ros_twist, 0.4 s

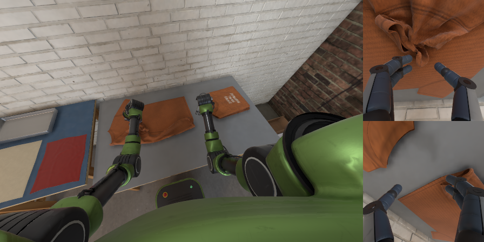R 633 -305 107, 21 1 -98, -85 50 -17, 90, tips 0 -54 145, 12 53 147, -12 53 147. L 667 196 67, 19 0 -98, 17 99 3, 45, tips 0 31 145, 12 -31 147, -12 -31 147. Base. Head -15 58. Camera 101 -18 855, 51 -14 -85, -26 -97 0

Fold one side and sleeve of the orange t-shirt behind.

right_twist: {linear: {x: 0.000, y: 0.000, z: 0.000}, angular: {x: 0.00, y: 0.00, z: 0.00}}
right_gripper: {position: 0.090}
right_thumb: {thumb_x: 0.000, thumb_y: 0.000, thumb_z: 0.000}
right_index: {index_x: 0.000, index_y: 0.000, index_z: 0.000}
right_middle: {middle_x: 0.000, middle_y: 0.000, middle_z: 0.000}
left_twist: {linear: {x: 0.010, y: -0.009, z: -0.061}, angular: {x: -0.02, y: 0.06, z: 0.14}}
left_gripper: {position: 0.048}
left_thumb: {thumb_x: 0.000, thumb_y: 0.000, thumb_z: 0.000}
left_index: {index_x: 0.000, index_y: 0.000, index_z: 0.000}
left_middle: {middle_x: 0.000, middle_y: 0.000, middle_z: 0.000}
cmd_vel: {linear: {x: 0.000, y: 0.000}, angular: {z: 0.000}}
head: {pan: 0.00, tilt: 0.00}
